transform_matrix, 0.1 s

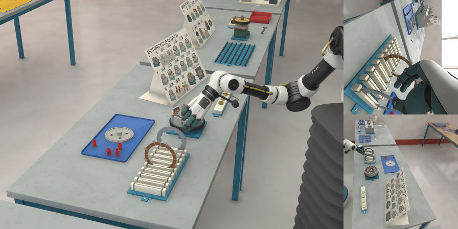R 535 -341 150, 54 -28 -80, 47 88 0, 16, tips 15 31 124, 24 62 125, 6 62 125, -10 40 66, -21 39 59. Base. Camera 890 1239 1054, -16 -87 -47, -98 18 1
matrix: -0.703 0.468 0.535 0.535 0.373 0.884 -0.282 -0.341 -0.605 0.002 -0.796 0.150; gripper: 0.016; thumb: 0.015 0.031 0.124; index: 0.024 0.062 0.125; middle: 0.006 0.062 0.125; ring: -0.010 0.040 0.066; little: -0.021 0.039 0.059
base: 0.000 0.000 0.000

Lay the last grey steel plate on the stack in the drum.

matrix: -0.703 0.466 0.537 0.539 0.370 0.885 -0.282 -0.343 -0.607 0.000 -0.795 0.145; thumb: 0.014 0.032 0.124; middle: 0.006 0.063 0.125; little: -0.022 0.039 0.059
